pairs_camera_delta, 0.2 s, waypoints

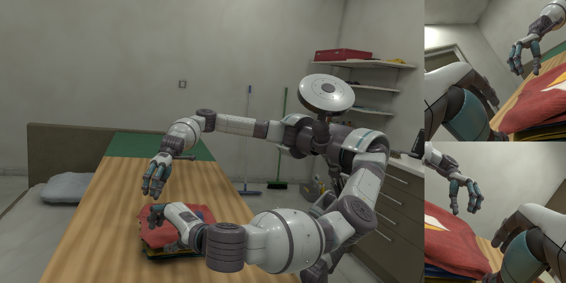R -206 180 1031, -22 92 -34, -11 -37 -92, 49, tips 21 23 153, 30 93 154, 6 93 154. L -132 253 792, -54 59 59, 47 80 -37, 50, tips 22 -23 154, 30 -93 154, 6 -93 154. Base. Camera 551, 11 -97 -22

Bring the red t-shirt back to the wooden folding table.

R: position x=-4 y=+12 z=-6 rotation rx=+5.6 ry=+0.0 rz=-1.5 grip=-1 thumb thumb_x=+0 thumb_y=+0 thumb_z=+0 index index_x=+0 index_y=+0 index_z=+0 | L: position x=-7 y=+11 z=+9 rotation rx=+0.0 ry=+0.0 rz=-0.1 grip=+1 thumb thumb_x=+0 thumb_y=+0 thumb_z=+0 | base forward=+0 left=+0 turn_left=+0.0
